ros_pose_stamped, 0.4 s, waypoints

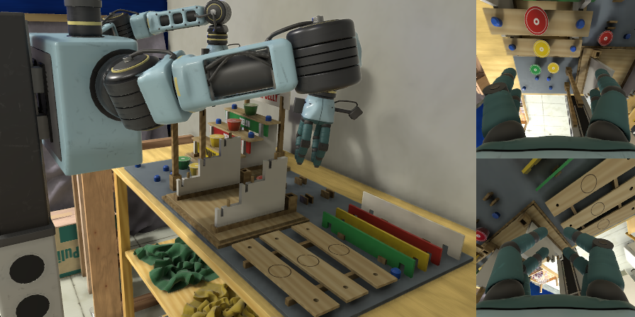R 451 -211 193, -15 2 -99, -57 -82 7, 22, tips 19 -19 131, 19 19 131, -19 19 131, -19 -19 131. L 479 231 269, 0 0 -100, 0 -100 0, 112, tips 19 66 131, 19 -66 131, -19 -66 131, -19 66 131. Base. Camera -164 -862 477, 53 79 -31, 84 -55 3
right_pose: {position: {x: 0.4511, y: -0.2106, z: 0.1932}, orientation: {x: 0.950, y: -0.303, z: -0.077, w: 0.012}}
right_gripper: {position: 0.0217}
right_thumb: {thumb_x: 0.0187, thumb_y: -0.0189, thumb_z: 0.1308}
right_index: {index_x: 0.0186, index_y: 0.0190, index_z: 0.1307}
right_middle: {middle_x: -0.0186, middle_y: 0.0194, middle_z: 0.1310}
right_ring: {ring_x: -0.0186, ring_y: -0.0191, ring_z: 0.1312}
left_pose: {position: {x: 0.4794, y: 0.2311, z: 0.2694}, orientation: {x: 1.000, y: 0.000, z: -0.001, w: 0.000}}
left_gripper: {position: 0.1117}
left_thumb: {thumb_x: 0.0186, thumb_y: 0.0661, thumb_z: 0.1310}
left_index: {index_x: 0.0186, index_y: -0.0661, index_z: 0.1310}
left_middle: {middle_x: -0.0186, middle_y: -0.0661, middle_z: 0.1310}
left_ring: {ring_x: -0.0186, ring_y: 0.0661, ring_z: 0.1310}
base: {forward: 0.0000, left: 0.0000, turn_left: 0.000}

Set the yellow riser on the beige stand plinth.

right_pose: {position: {x: 0.5086, y: -0.2766, z: 0.1413}, orientation: {x: 0.833, y: -0.553, z: -0.028, w: 0.014}}
right_gripper: {position: 0.0222}
right_thumb: {thumb_x: 0.0187, thumb_y: -0.0187, thumb_z: 0.1305}
right_index: {index_x: 0.0186, index_y: 0.0197, index_z: 0.1305}
right_middle: {middle_x: -0.0186, middle_y: 0.0198, middle_z: 0.1308}
right_ring: {ring_x: -0.0186, ring_y: -0.0192, ring_z: 0.1309}
left_pose: {position: {x: 0.4793, y: 0.2312, z: 0.2692}, orientation: {x: 1.000, y: 0.000, z: -0.002, w: 0.000}}
base: {forward: 0.0001, left: 0.0000, turn_left: 0.000}
